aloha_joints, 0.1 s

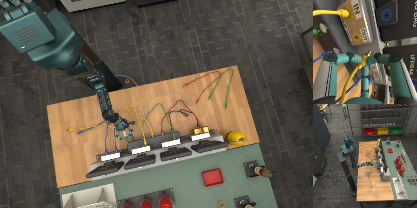R joints 19 -11 111 29 -63 30, 500 -102 205, 85 -36 -38, -5 -78 62, 14, tips 0 -17 136, 10 6 135, -15 9 136. Torso joints 813. Base. Camera 571 113 1482, -11 9 -99, 62 78 0
[0.324, -0.195, 1.938, 0.507, -1.101, 0.519, 0.10, 0.000, -0.017, 0.136, 0.010, 0.006, 0.135, -0.015, 0.009, 0.136, 0.813, 0.000, 0.000, 0.000]

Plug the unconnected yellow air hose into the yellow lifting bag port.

[0.213, -0.099, 1.734, 0.524, -0.963, 0.723, 0.00, -0.001, -0.007, 0.128, 0.008, 0.007, 0.135, -0.001, -0.003, 0.122, 0.813, 0.000, 0.000, 0.000]
